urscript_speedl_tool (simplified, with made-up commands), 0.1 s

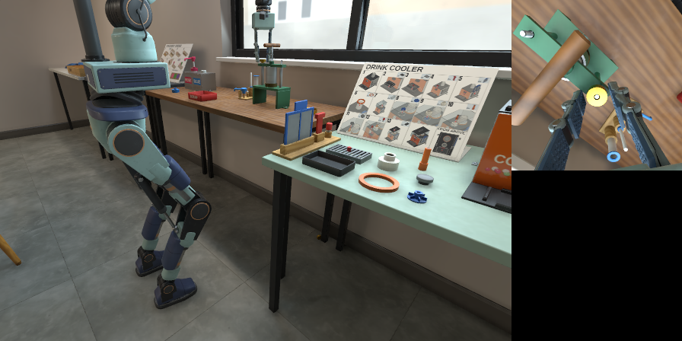R 34 39 1364, 0 100 1, -98 0 -20, 38. Base. Camera 1036, 0 42 91, 100 0 0

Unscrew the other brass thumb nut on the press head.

speedl(in_tool([-0.001, 0.004, -0.002, 0.00, 0.01, 2.07]), a=5)
rq_move(184)
set_base([0.000, 0.000, 0.00])
